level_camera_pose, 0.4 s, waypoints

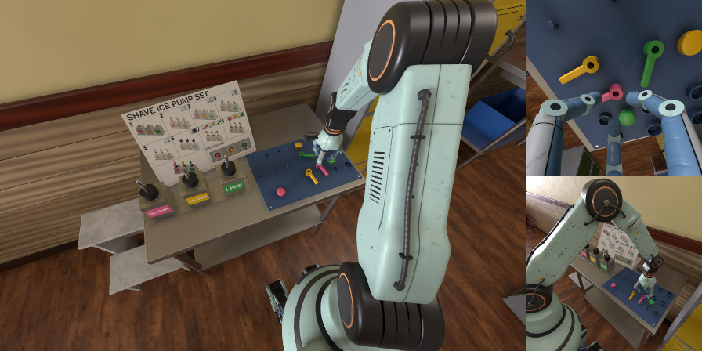R 238 640 505, 0 100 0, 51 0 86, 37, tips 0 -27 147, 23 13 147, -23 13 147. Base. Head -21 57. Camera 703, 0 84 55, 100 0 0
R559660376500600500551500586037t500500500i500500500m500500500 B500500500 E500500

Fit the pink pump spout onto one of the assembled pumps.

R559667377500600500551500586038i500501500
